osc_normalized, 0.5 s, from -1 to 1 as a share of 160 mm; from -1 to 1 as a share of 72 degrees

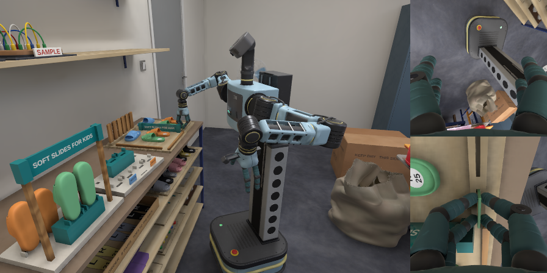R 294 -479 42, 0 -1 -100, -88 47 0, 1, tips 19 -8 131, 19 10 131, -19 8 132, -19 -9 132. L 242 413 138, -13 -37 -92, 6 -93 36, 112, tips 19 66 131, 19 -66 131, -19 -66 131, -19 66 131. Base. Camera 590 1121 594, -25 -90 -37, -96 28 -2

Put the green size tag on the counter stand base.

[0.004, -0.001, 0.106, 0.000, 0.000, 0.000, 1.00, 0.000, 0.061, -0.036, 0.000, -0.085, -0.049, 0.000, -0.084, -0.054, 0.000, 0.086, -0.060, 0.000, 0.000, 0.000, 0.000, 0.000, 0.000, -1.00, 0.000, 0.000, 0.000, 0.000, 0.000, 0.000, 0.000, 0.000, 0.000, 0.000, 0.000, 0.000, 0.000, 0.000, 0.000]
